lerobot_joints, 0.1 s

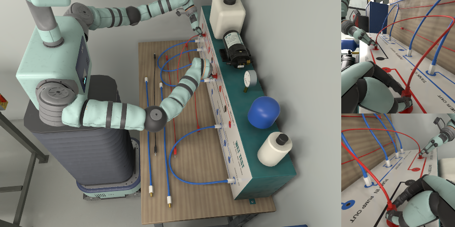R joints 76 23 -58 66 84 -53 -34, 628 57 205, 56 0 -83, 0 100 0, 0, tips 14 32 104, 14 51 105, 6 38 52. L joints 50 47 -6 57 115 -96 -82, 629 369 207, 59 -4 -80, 7 100 0, 1, tips 16 -30 104, 15 -49 106, 5 -38 52. Torso joints 294. Base. Camera 370 -695 1011, 5 57 -82, 100 -8 0
{"right_j1.pos": 76.2, "right_j2.pos": 22.8, "right_j3.pos": -58.2, "right_j4.pos": 66.1, "right_j5.pos": 84.5, "right_j6.pos": -53.3, "right_j7.pos": -33.8, "right_grip.pos": 0, "right_thumb_x.pos": 14.1, "right_thumb_y.pos": 32.2, "right_thumb_z.pos": 103.6, "right_index_x.pos": 13.7, "right_index_y.pos": 51.5, "right_index_z.pos": 105.1, "right_middle_x.pos": 5.6, "right_middle_y.pos": 37.7, "right_middle_z.pos": 52.2, "left_j1.pos": 49.6, "left_j2.pos": 46.8, "left_j3.pos": -5.9, "left_j4.pos": 57.0, "left_j5.pos": 114.9, "left_j6.pos": -95.6, "left_j7.pos": -81.5, "left_grip.pos": 1, "left_thumb_x.pos": 15.8, "left_thumb_y.pos": -30.2, "left_thumb_z.pos": 104.4, "left_index_x.pos": 14.7, "left_index_y.pos": -49.2, "left_index_z.pos": 105.8, "left_middle_x.pos": 5.0, "left_middle_y.pos": -38.1, "left_middle_z.pos": 52.3, "t1.pos": 293.9, "forward.pos": 0.0, "left.pos": 0.0, "turn_left.pos": 0.0}

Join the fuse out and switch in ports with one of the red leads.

{"right_j1.pos": 76.1, "right_j2.pos": 23.0, "right_j3.pos": -58.3, "right_j4.pos": 66.7, "right_j5.pos": 84.3, "right_j6.pos": -53.5, "right_j7.pos": -33.2, "right_grip.pos": 0, "right_thumb_x.pos": 14.1, "right_thumb_y.pos": 33.1, "right_thumb_z.pos": 103.1, "right_index_x.pos": 12.9, "right_index_y.pos": 50.0, "right_index_z.pos": 104.6, "right_middle_x.pos": 5.6, "right_middle_y.pos": 37.7, "right_middle_z.pos": 52.2, "left_j1.pos": 49.2, "left_j2.pos": 47.0, "left_j3.pos": -5.8, "left_j4.pos": 57.8, "left_j5.pos": 115.1, "left_j6.pos": -95.6, "left_j7.pos": -81.1, "left_grip.pos": 0, "left_thumb_x.pos": 15.8, "left_thumb_y.pos": -31.6, "left_thumb_z.pos": 103.9, "left_index_x.pos": 14.1, "left_index_y.pos": -47.1, "left_index_z.pos": 105.3, "left_middle_x.pos": 5.0, "left_middle_y.pos": -38.1, "left_middle_z.pos": 52.2, "t1.pos": 293.8, "forward.pos": 0.0, "left.pos": 0.0, "turn_left.pos": 0.0}
